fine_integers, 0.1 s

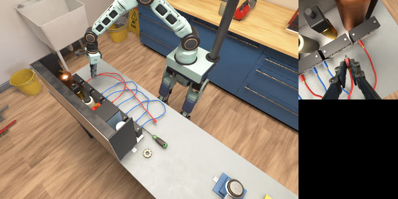R 499 -391 144, 24 -7 -97, -27 -96 0, 13. Base. Camera 831 409 976, -42 -39 -82, -66 75 -2
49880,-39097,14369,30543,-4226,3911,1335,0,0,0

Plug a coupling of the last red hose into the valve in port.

50073,-38657,10890,30869,-2473,3952,0,18,0,4
